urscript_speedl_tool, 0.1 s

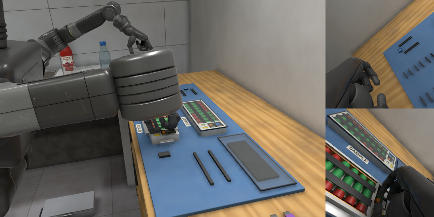R -13 376 658, 11 99 -4, 97 -10 21, 9, tips 17 30 106, 18 63 108, 7 44 71, -9 41 63, -21 40 57. L -112 243 1124, 0 100 0, -98 0 -17, 8, tips 17 -30 106, 18 -64 108, 7 -43 74, -9 -40 66, -22 -39 59. Base. Camera 407, -2 41 91, 100 5 0

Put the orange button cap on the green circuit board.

speedl(in_tool([0.001, 0.004, -0.022, 0.00, 0.00, 0.00]), a=5) # right
rq_move(229) # right
set_thumb([0.000, 0.000, 0.000]) # right
set_index([0.000, 0.000, 0.000]) # right
set_middle([0.000, 0.000, 0.000]) # right
set_ring([0.000, 0.000, 0.000]) # right
set_little([0.000, 0.000, 0.000]) # right
speedl(in_tool([0.000, 0.000, 0.000, 0.00, 0.00, 0.00]), a=5) # left
rq_move(234) # left
set_thumb([0.000, 0.000, 0.000]) # left
set_index([0.000, 0.000, 0.000]) # left
set_middle([0.000, 0.000, 0.000]) # left
set_ring([0.000, 0.000, 0.000]) # left
set_little([0.000, 0.000, 0.000]) # left
set_base([0.000, 0.000, 0.00])
